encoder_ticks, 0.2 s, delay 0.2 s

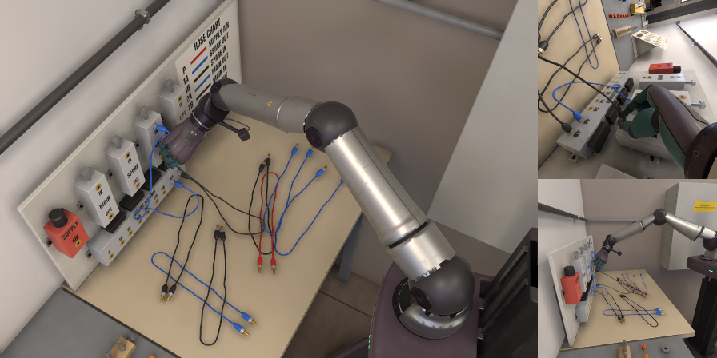R joints 37 67 8 47 -130 -64 25, 722 -261 192, 63 -7 -77, 11 99 -1, 0, tips 20 36 124, 16 58 125, 7 45 62, -10 44 56, -22 42 51. Torso joints 791. Base. Camera 245 507 1280, 16 -57 -80, -96 -27 0
2471,2809,2135,2587,564,1322,2338,0,20,36,124,16,58,125,7,45,62,-10,44,56,-22,42,51,791,0,0,2048

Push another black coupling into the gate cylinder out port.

2467,2840,2130,2522,553,1275,2354,0,16,55,117,19,39,118,7,45,62,-10,44,55,-22,42,51,791,0,0,2048
